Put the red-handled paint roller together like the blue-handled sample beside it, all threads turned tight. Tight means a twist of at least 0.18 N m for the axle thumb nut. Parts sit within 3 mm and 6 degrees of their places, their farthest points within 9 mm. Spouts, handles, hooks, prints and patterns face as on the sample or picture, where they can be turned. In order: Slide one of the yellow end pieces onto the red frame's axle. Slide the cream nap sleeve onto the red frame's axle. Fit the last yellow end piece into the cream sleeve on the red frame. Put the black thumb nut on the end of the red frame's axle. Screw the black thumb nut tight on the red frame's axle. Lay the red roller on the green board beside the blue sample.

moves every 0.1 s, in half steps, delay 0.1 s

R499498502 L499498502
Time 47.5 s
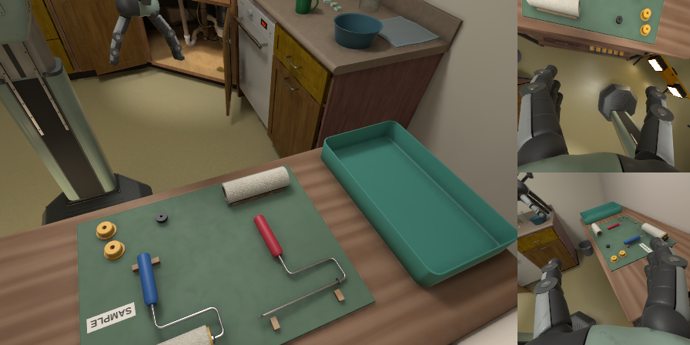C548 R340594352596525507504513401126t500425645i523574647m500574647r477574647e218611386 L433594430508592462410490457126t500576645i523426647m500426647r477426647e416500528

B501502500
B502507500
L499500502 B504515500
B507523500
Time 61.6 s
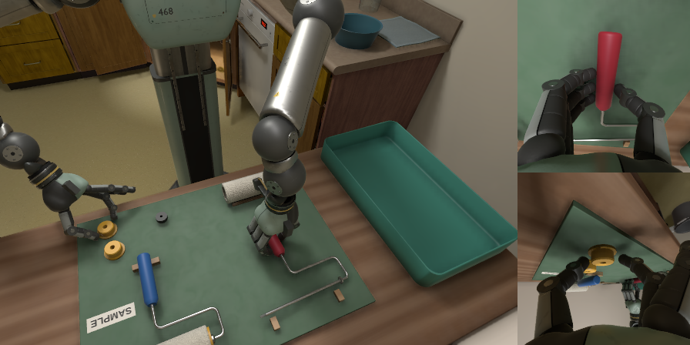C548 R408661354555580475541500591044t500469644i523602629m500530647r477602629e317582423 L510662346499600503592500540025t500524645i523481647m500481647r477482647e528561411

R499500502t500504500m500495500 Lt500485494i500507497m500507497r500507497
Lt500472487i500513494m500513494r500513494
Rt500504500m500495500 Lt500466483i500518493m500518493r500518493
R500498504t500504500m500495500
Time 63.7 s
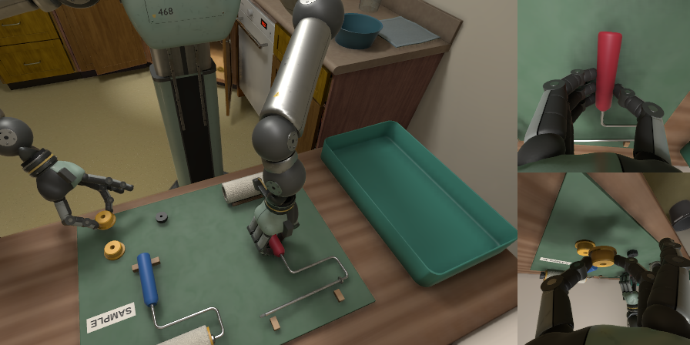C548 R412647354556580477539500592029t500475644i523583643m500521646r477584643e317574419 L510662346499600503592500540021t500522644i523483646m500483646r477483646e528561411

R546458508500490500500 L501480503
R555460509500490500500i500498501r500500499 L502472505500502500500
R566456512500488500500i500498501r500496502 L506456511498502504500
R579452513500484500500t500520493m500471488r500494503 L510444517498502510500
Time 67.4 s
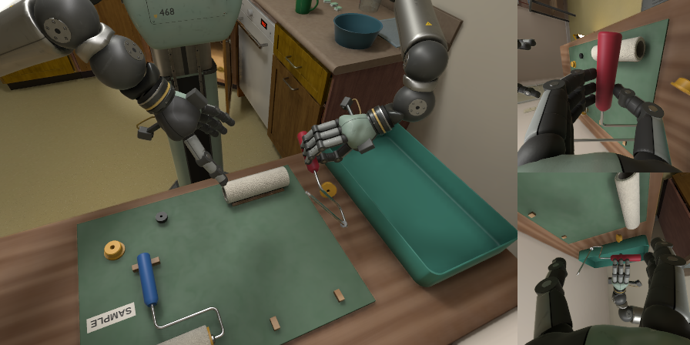C548 R480607362560580503495500600126t500428646i523574647m500572647r477575646e369571371 L532627381423563499562576517021t500522644i523483646m500483646r477483646e584556458

Rt500498499i500499500m500501500r500498501
R505504504497494501500t500502499i500496500m500496499r500495500e510492496 L500490504499500502500
R513512510492488503500t500506500i500492500m500492500r500492500e521480491 L503482510498500506500
R530522517484476508500t500509500i500490500m500490500r500490500e536470487 L508472518495500511500
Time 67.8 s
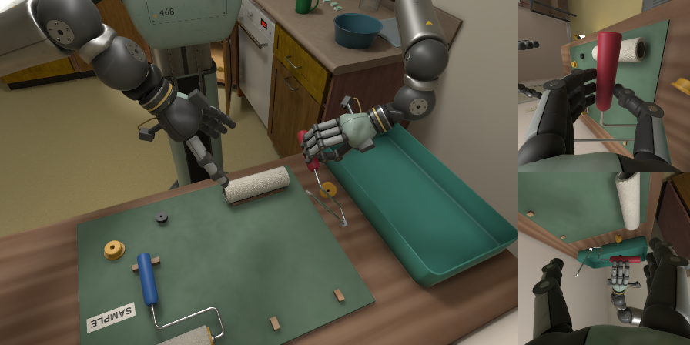C548 R482608362559581504491502600123t500429645i523569647m500569647r477569647e370569370 L532625382421562498561578516021t500522644i523483646m500483646r477483646e585556459

R545532523478466511500t500510500i500490500m500490500r500490500e555456481 L515462528495498517500
R552538526475460514500t500509500i500490500m500490500r500490500e572456482 L522454535493498523500
R554540526472456515500t500507500i500489500m500490500r500489500e586468485 L526452541492498525500
R554542526473456513500t500506500i500489500m500490500r500489500e588482491 L525454545491500527500e514508545
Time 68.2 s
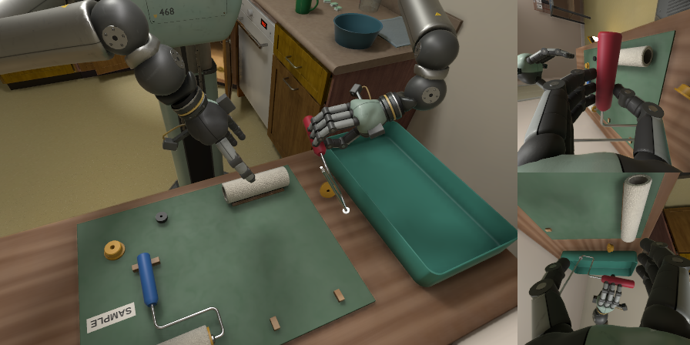C548 R493616367549587504462517591100t500439646i523557647m500557647r477557647e385561366 L537616388413549495548587513021t500522644i523483646m500483646r477483646e589556469

R553544528473456513500t500506500i500489500m500490500r500489500 L526460547491500529500e513514547
R551542527475456514500t500507499i500489500m500490499r500489500 L529464551492498529500e510514549
R554540526477454514500t500508499i500489500m500490500r500489500 L530464553491498529500
R553544528479454513500t500509499i500489500m500489500r500488500 L529472555490498530500
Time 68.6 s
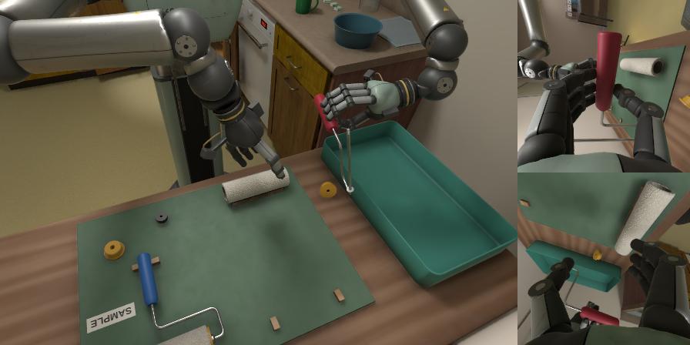C548 R505627372538593503432526568081t500446645i523544647m500545647r477544647e405558366 L543608399405529491528596508021t500522644i523483646m500483646r477483646e592559481

R554542526481452514500t500509500i500489500m500489500r500489500 L532474554490500530500
R552542526483452515500t500510500i500495500m500495500r500495500 L528478553492500529500
R554542526483452515500t500510500i500496500m500495500r500496500 L526478547492498525500
R554542526484452513500t500510500 L519482538494498521500
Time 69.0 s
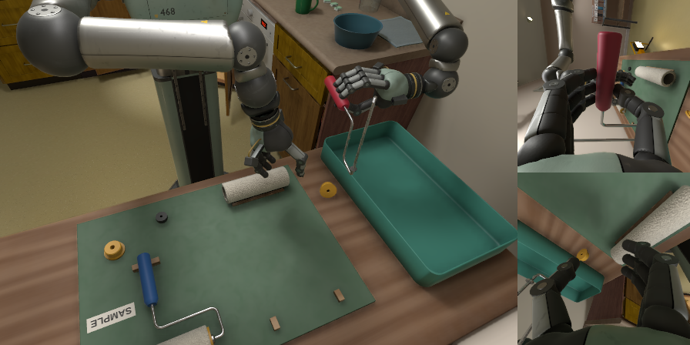C548 R517636378526597503410523536062t500456645i523535647m500536647r477535647e426557371 L550603409401507489507600502021t500522644i523483646m500483646r477483646e592561490

R550538527484454513500t500502500m500499500r500499500 L512486529496500516500
R539532520487462510500t500510499i500493499m500493499r500493499 L504492517
R528522516491474507500t500502500i500499500m500499500r500499500
R512510507494486504500t500504500
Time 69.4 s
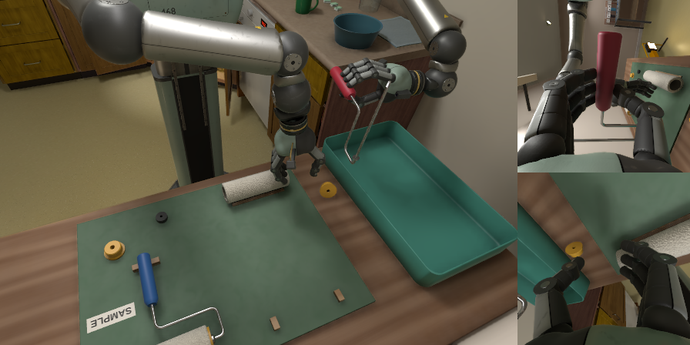C548 R527644382517599500402517507050t500464645i523531647m500531646r477530646e443556379 L553601413401500488500600500021t500522644i523483646m500483646r477483646e593561492

L492498499500500500500
Rt500502500m500501500
Rr500501500
hold
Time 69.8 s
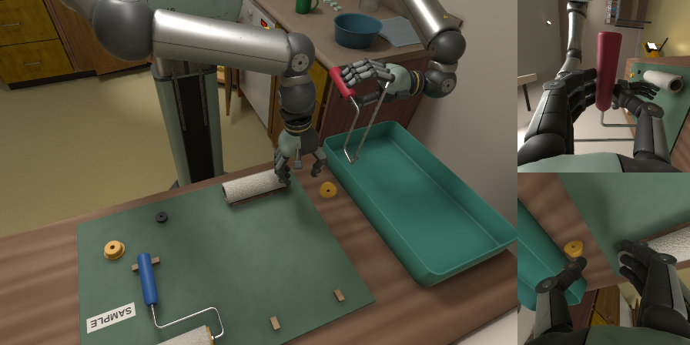C548 R527644382516599499401516505050t500465645i523532647m500533647r477533647e444556380 L553601413401500488500600500021t500522644i523483646m500483646r477483646e593561492

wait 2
R495500502 L492496499
hold
R496500500
hold
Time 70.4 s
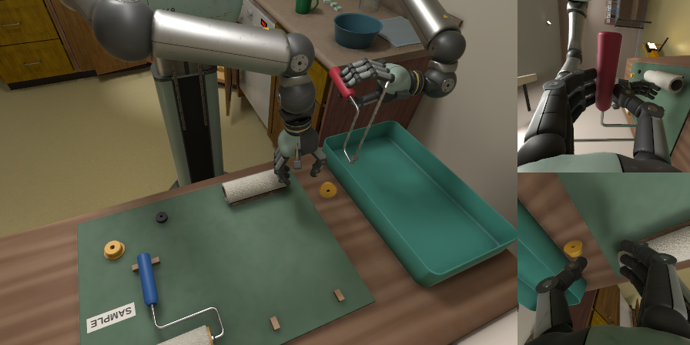C548 R527644382516599499401516505050t500465645i523532647m500533647r477533647e444556380 L552601413401500488500600500021t500522644i523483646m500483646r477483646e593562492

hold
hold
B502507500
B504520500
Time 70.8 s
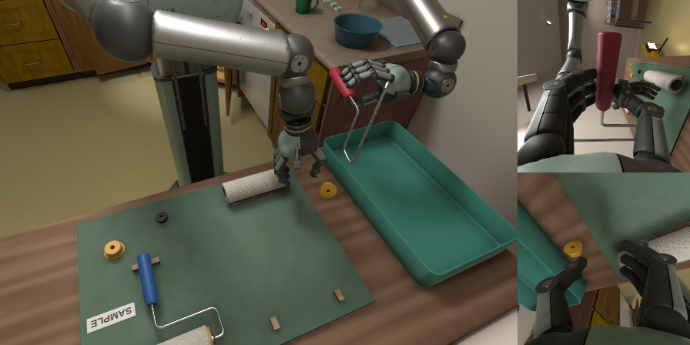C548 R527644382517599499401517505050t500465645i523533647m500533647r477533647e445556380 L552601413401500488500600500021t500522644i523483646m500483646r477483646e593562493

B507532500
B508538500
L509504504499500502500 B507535500
B505523500
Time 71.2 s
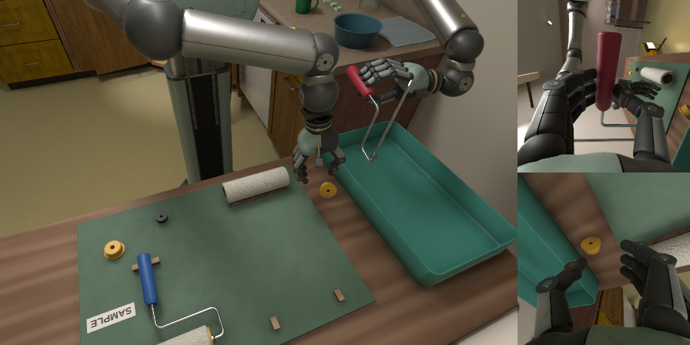C548 R544645385516599499401516505050t500465645i523533647m500533647r477533647e460556383 L569602415401499488499600500021t500522644i523483646m500483646r477483646e608562494

hold
hold
L477490497
hold
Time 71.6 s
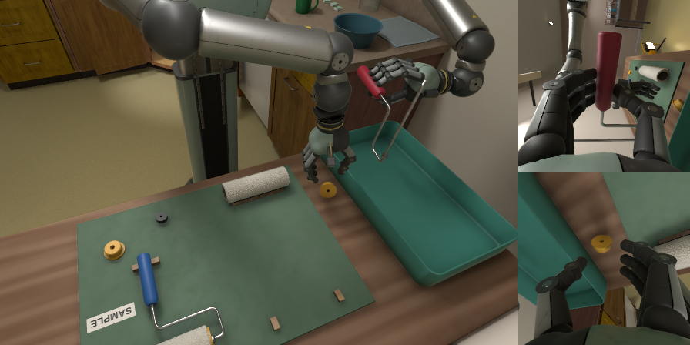C548 R543644384517599499402517505050t500465645i523533647m500533647r477533647e461556382 L568600415401500489500600500021t500522644i523483646m500483646r477483646e610562495

hold
hold
hold
hold
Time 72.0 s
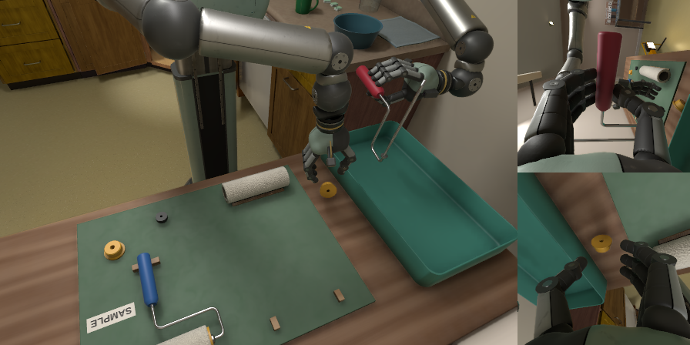C548 R546645385516599499401516505050t500465645i523533647m500533647r477533647e462556383 L571601416401499488499600500021t500522644i523483646m500483646r477483646e610562495

hold
hold
R500510504t500502500i500498500m500498500r500498500
R506524507499498497500t500505499i500497499m500497499r500497499
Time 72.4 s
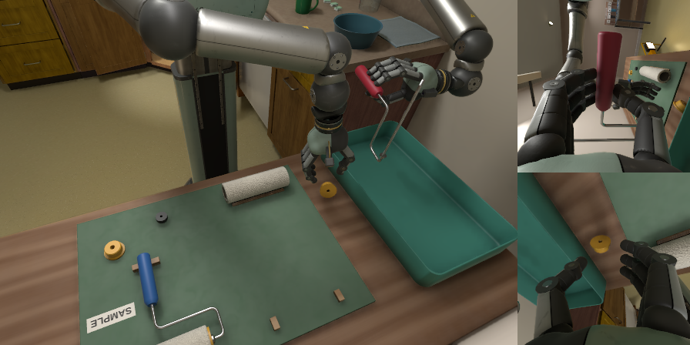C548 R545645385516599499401516505050t500465645i523532647m500533647r477533647e462557383 L570601415401499488499600500021t500522644i523483646m500483646r477483646e610562495

R508538507500496496500t500501500i500498500m500498500r500498500
R507544505500496494500t500505499i500497499m500497499r500497499
R507544505t500500501i500501500m500500501r500500501
R504538502i500501500
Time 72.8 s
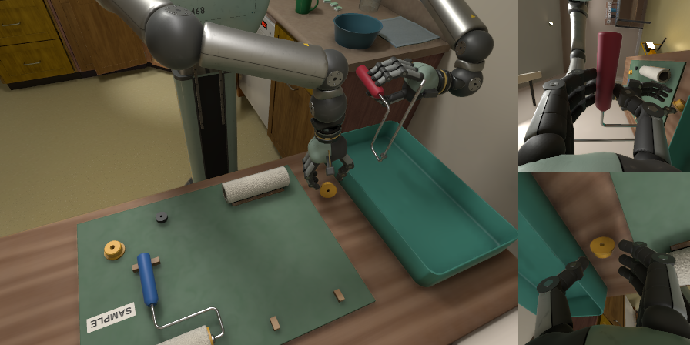C548 R547655386519598500402519502043t500469645i523530646m500530646r477530646e462563384 L570601415401499488499600500021t500522644i523483646m500483646r477483646e610562495

R503530503t500499500m500501500r500501500
R503522503
R501516503
R500512500
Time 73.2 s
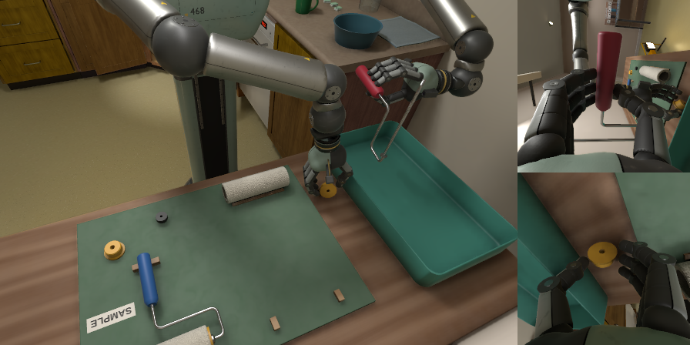C548 R548661386519598500402519502045t500468645i523531646m500531646r477531646e464566385 L570601415401499488499600500021t500522644i523483646m500483646r477483646e610562495

R498506499
hold
R497498503
hold
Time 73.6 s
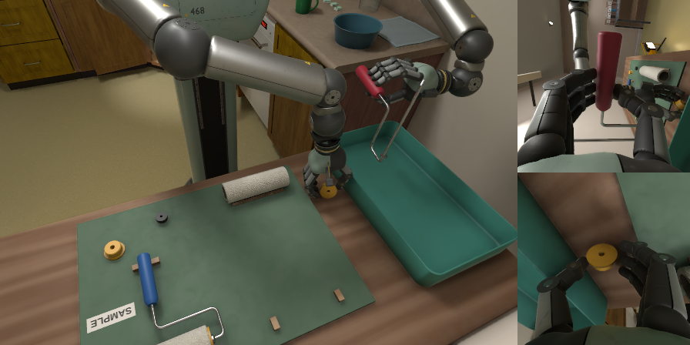C548 R548662386519598500402519502045t500468645i523531646m500531646r477531646e464567385 L570601415401499488499600500021t500522644i523483646m500483646r477483646e610562495

hold
R497498501
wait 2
R499502502
R500504500
hold
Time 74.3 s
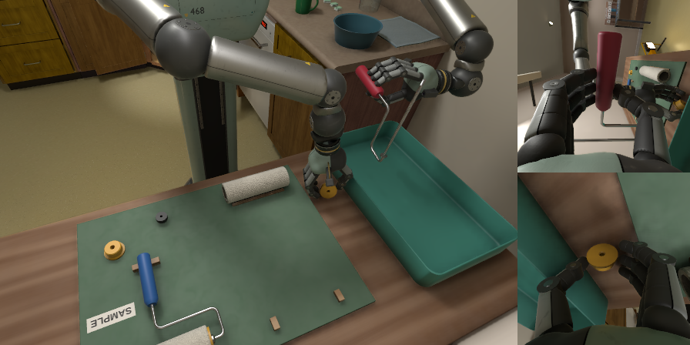C548 R549662386519598500402519502045t500468645i523531646m500531646r477531646e465567386 L570601415401499488499600500021t500522644i523483646m500483646r477483646e610562495

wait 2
Rt500503500i500497500m500497500r500497500
Rt500505500i500495500m500496500r500495500
Rm500495500
Rt500505500i500495500m500496500r500496500
Rt500504500i500495500m500496500r500496500
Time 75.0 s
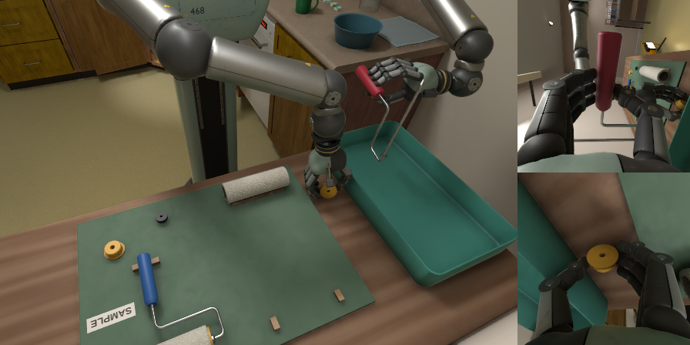C548 R549663386519598500402519502037t500472645i523527646m500527646r477526646e465567386 L570601415401499488499600500021t500522644i523483646m500483646r477483646e610562495

Ri500499500m500499500r500499500
Rt500515495i500493498m500493498r500493498
Rt500525489i500488496m500486496r500488496
Rt500519493i500491498m500488497r500491498
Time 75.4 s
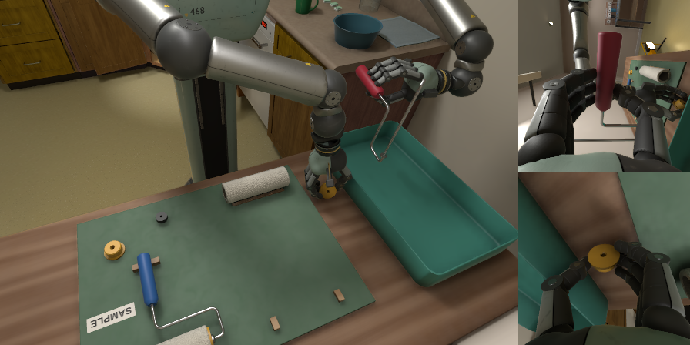C548 R549662386519598500402519502032t500477644i523521646m500527646r477522645e465567386 L570601415401499488499600500021t500522644i523483646m500483646r477483646e610562495

Rt500514495i500494499m500483496r500494499
Rt500506499i500499501m500484497r500499501
Rt500502500i500502501m500486497r500502501
Rt500500501i500505501m500488497r500504501
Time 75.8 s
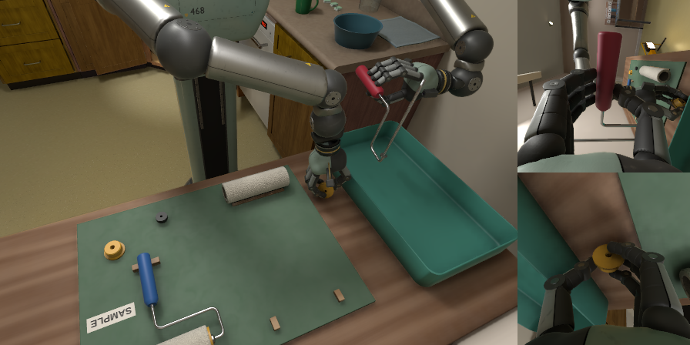C548 R549662386519598500402519502031t500482642i523514644m500530648r477514644e465567386 L570601415401499488499600500021t500522644i523483646m500483646r477483646e610562495

Rt500499501i500505501m500490498r500505501
Rt500499501i500505501r500505501
Rt500499500i500504501m500492498r500504501
Rm500493499r500503501
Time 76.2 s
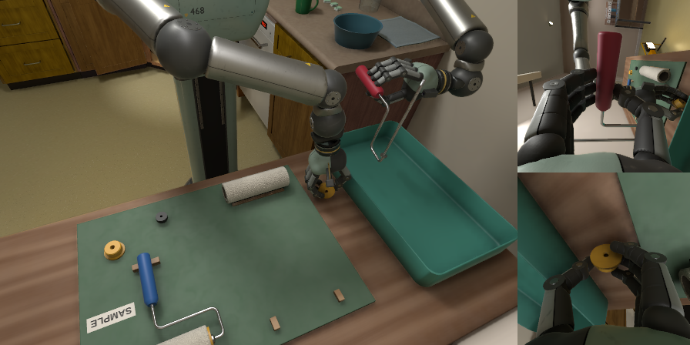C548 R549662386519598500402519502032t500477644i523519645m500528647r477519645e465567386 L570601415401499488499600500021t500522644i523483646m500483646r477483646e610562495

Rt500501500m500493499
Rt500504499i500499500m500492498r500499500
Rt500508498i500498500m500491498r500497500
Rt500511497i500496499m500490498r500496499
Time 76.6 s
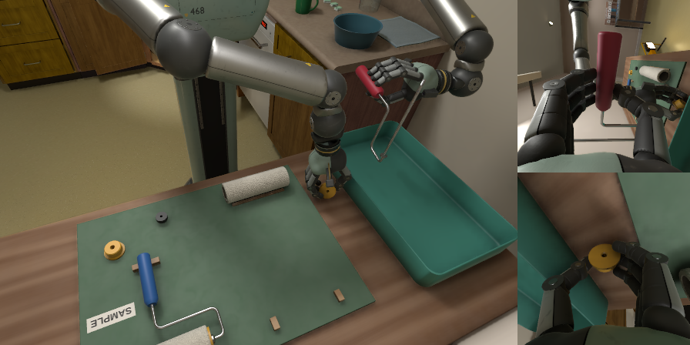C548 R549662386519598500402519502032t500475645i523520646m500526647r477521646e465567386 L570601415401499488499600500021t500522644i523483646m500483646r477483646e610562495

R493488501t500517494i500493498m500487496r500493498
R489474500t500519493i500493498m500485496r500493498
R482454497t500516494m500483495
R476438496501500498500t500512496m500484496
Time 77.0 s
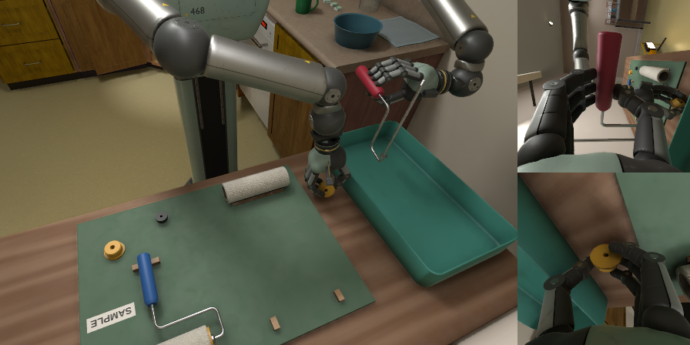C548 R548659386520598500402520502030t500481643i523514644m500529647r477514644e462564384 L570601415401499488499600500021t500522644i523483646m500483646r477483646e610562495

R474424496506502496500t500507498i500501500m500484496r500501500
R478416495516504493500t500503500i500503501m500486497r500503501
R486416492527508487500t500502500i500504501m500487497r500504501
R494424493537512483500t500501500i500504502r500504502
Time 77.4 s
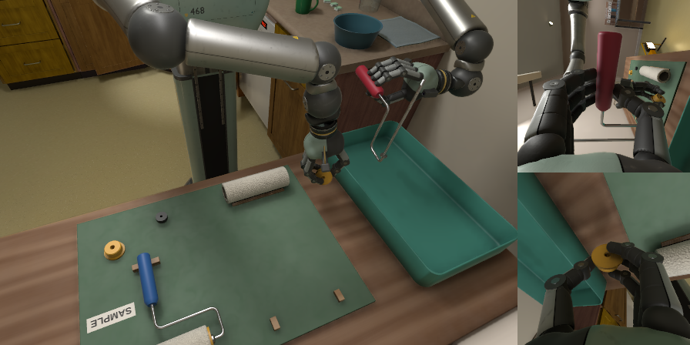C548 R543642385524597507403524506031t500480644i523514644m500529647r477514644e452557377 L570601415401499488499600500021t500522644i523483646m500483646r477483646e610562495

R501430492542514481500i500504501m500489497r500504501
R503434493543514479500t500502499i500503501m500491498r500503501
R503436493544514477500
R503436493543514479500t500504499m500489498
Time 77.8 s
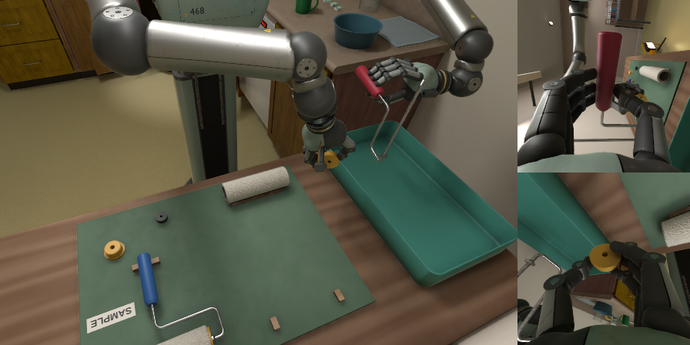C548 R544627383540586532409534525032t500477645i523518646m500527647r477518646e440561372 L570601415401499488499600500021t500522644i523483646m500483646r477483646e610562495

R505436493543514479500t500508498i500498500m500488497r500498500
R507436494541514478500t500510497i500497499m500488497r500497499
R507436494543516479500
R508434497544516477500t500508498m500489498r500499500
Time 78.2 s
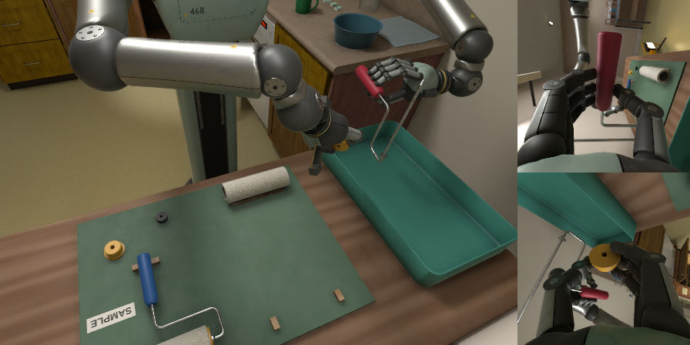C548 R546613382557565550419536546031t500477645i523517645m500526647r477517645e432568371 L570601415401499488499600500021t500522644i523483646m500483646r477483646e610562495

R509434499544514477500t500507498i500501500m500490497r500501500
R513432499543514479500t500505499m500490498
R517430500543514479500t500504499i500502501m500490498
R519430501541514478500m500491498r500502501
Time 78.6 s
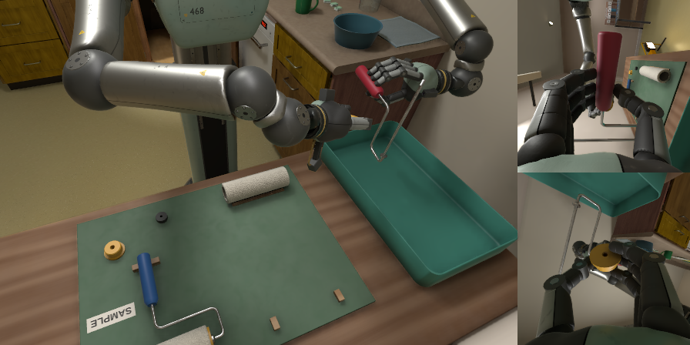C548 R550598381572536559431531565032t500477645i523517645m500527647r477517645e428578372 L570601415401499488499600500021t500522644i523483646m500483646r477483646e610562495

R523428503542514476500t500504499
R524426505542514476500
R526424506544516477500t500503499i500501500
R527424507543514479500m500492498
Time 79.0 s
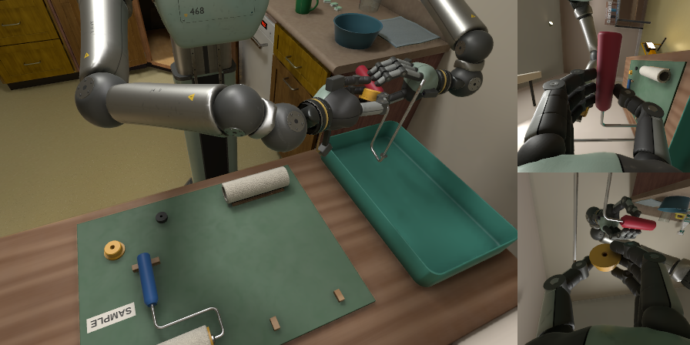C548 R555582381582504557443518580032t500477645i523518646m500527647r477518646e429592377 L570601415401499488499600500021t500522644i523483646m500483646r477483646e610562495

R526430506541514480500r500501500
R524438505534512481500m500491498
R516454504525508486500t500506499i500499500m500490498r500499500
R509468504517506490500t500507498m500490497
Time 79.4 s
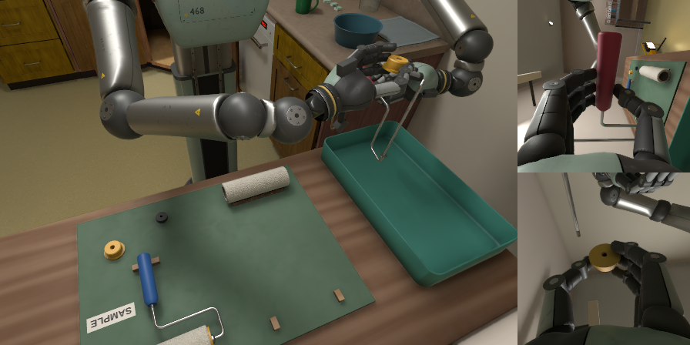C548 R562567381585478547452503588032t500476645i523519646m500526647r477519646e434603384 L570601415401499488499600500021t500522644i523483646m500483646r477483646e610562495

R501484503509504495500t500508498i500498500m500490497r500498499
Rt500507498i500499500m500491498
Rt500506499m500492498r500500499
Rt500505499i500501500r500501500
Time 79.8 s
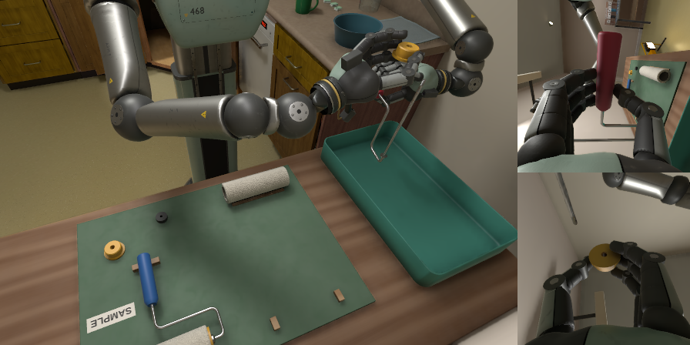C548 R563564381586472544454499589032t500477645i523517646m500526647r477517645e434605385 L570601415401499488499600500021t500522644i523483646m500483646r477483646e610562495

Rt500504499m500492498r500502501
Ri500502500m500493498
Rt500503499
Rr500501500
R497498501t500504499m500492498
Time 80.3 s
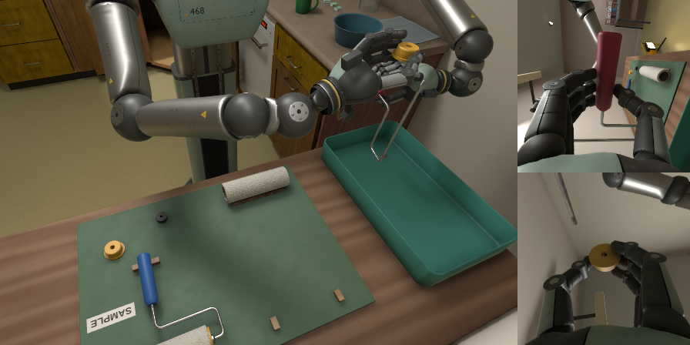C548 R563564382586472544454499589032t500476645i523519646m500526647r477519646e434605385 L570601415401499488499600500021t500522644i523483646m500483646r477483646e610562495

R508500497t500506498i500499500m500491498r500499500
R517504494t500508498i500498500m500490498
R525506491t500509497r500498499
R529508488
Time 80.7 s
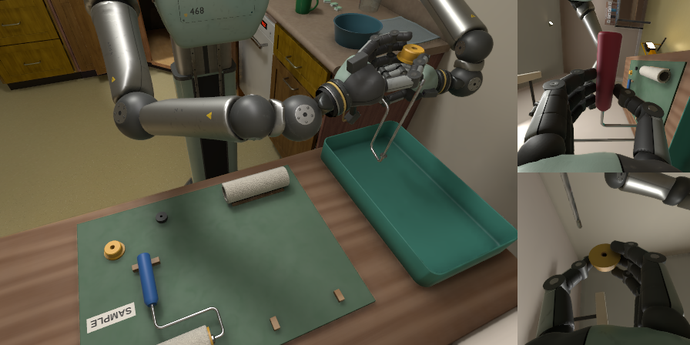C548 R567566380585472544454499589032t500477645i523518646m500526647r477518646e438603385 L570601415401499488499600500021t500522644i523483646m500483646r477483646e610562495

R531508487t500507498m500491498
R529512488t500505499
R518514492i500501500r500501501
R509516495501502503500t500504499m500491498
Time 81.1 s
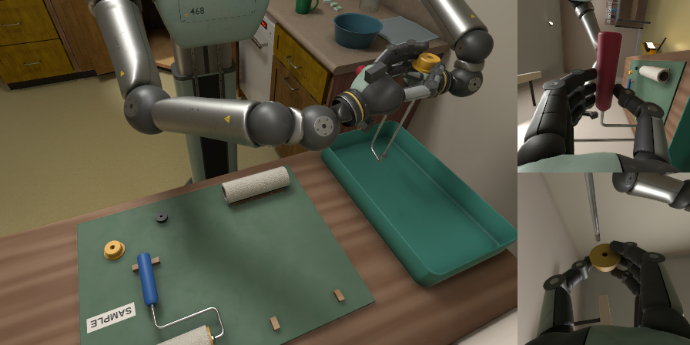C548 R573568377585472544454499589032t500477645i523517646m500527647r477517645e443599385 L570601415401499488499600500021t500522644i523483646m500483646r477483646e610562495

R503510499
R497502501500500500500t500504499m500492498r500501500
hold
hold
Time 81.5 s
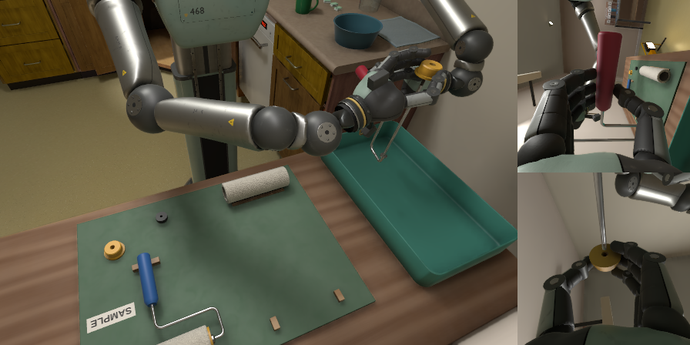C548 R574570377586473544454498589032t500477645i523518646m500526647r477519646e444599385 L570601415401499488499600500021t500522644i523483646m500483646r477483646e610562495

hold
R497504503m500491498
R495512502m500490497
R495516502
R496516500m500491498
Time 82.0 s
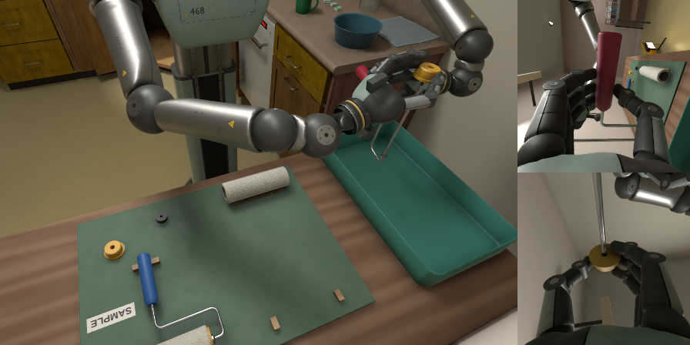C548 R574572377586473544454498589032t500476645i523518646m500526647r477519646e444600385 L570601415401499488499600500021t500522644i523483646m500483646r477483646e610562495

R496516500t500506499m500491498r500499500
R495514502t500507498i500499500m500490498
R497508503
R497500503t500506498m500491498
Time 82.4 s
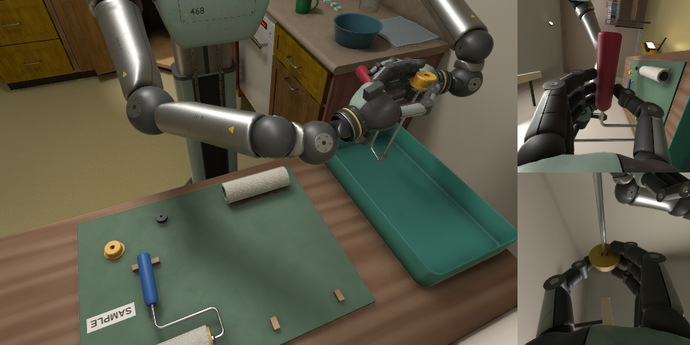C548 R573576376586473544454498589032t500477645i523518646m500526647r477518646e443601386 L570601415401499488499600500021t500522644i523483646m500483646r477483646e610562495

Rt500505499i500501500m500492498
Rt500504499r500501500
Rt500503499m500493498
hold
hold
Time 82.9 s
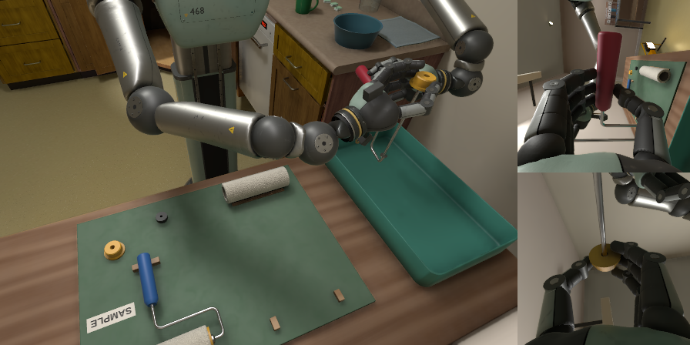C548 R574576377586473544454498589032t500476645i523519646m500526647r477519646e443601386 L570601415401499488499600500021t500522644i523483646m500483646r477483646e610562495

R495514502t500506498i500499500m500491498r500499500
R495532502t500508498m500490498
R496552500t500509497i500498499r500498499
R494566500
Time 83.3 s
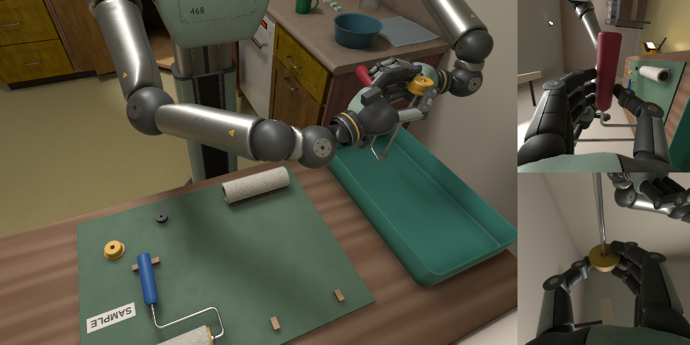C548 R573580377586473544454498589032t500476645i523518646m500526647r477518646e443602386 L570601415401499488499600500021t500522644i523483646m500483646r477483646e610562495

R493574501t500507498i500499500m500491498r500499500
R493574501m500490497
R492572503t500506499m500489497
R492572503m500490497
